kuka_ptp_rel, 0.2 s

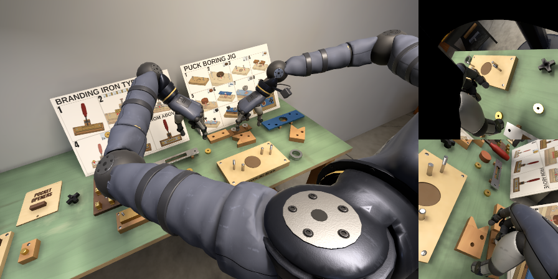R joints 88 36 -101 92 105 -44 -27, 545 -58 951, -1 -1 -100, 26 97 -1, 50, tips 15 3 124, 15 91 126, 6 44 74, -10 40 66, -22 39 60. L joints 76 34 -65 71 111 -106 -96, 533 177 1029, 3 -4 -100, 74 67 -1, 42, tips 15 -8 124, 15 -85 126, 7 -43 74, -10 -40 66, -21 -40 60. Torso joints 726. Base. Camera 45 340 1454, 68 -30 -67, -48 -88 -9

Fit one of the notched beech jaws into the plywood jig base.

R: PTP_REL {A1 -2.08, A2 -1.72, A3 0.82, A4 -2.35, A5 1.35, A6 -0.51, A7 -4.45}
R: GRIP(49.8)
L: PTP_REL {A1 1.57, A2 -0.12, A3 -1.52, A4 -2.32, A5 0.15, A6 -0.77, A7 1.14}
L: GRIP(42.0)
